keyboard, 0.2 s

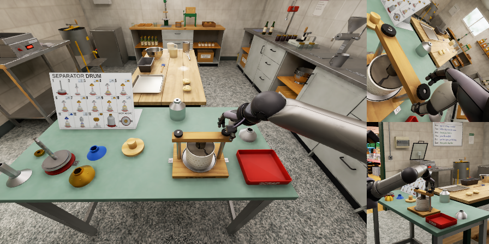R 159 363 356, 0 100 0, -27 1 96, 57, tips 13 6 105, 20 77 105, 5 72 105, -8 34 55. Base. Camera 553, 0 66 75, 100 -1 0

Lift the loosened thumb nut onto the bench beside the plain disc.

> x2 index 1 -2 0
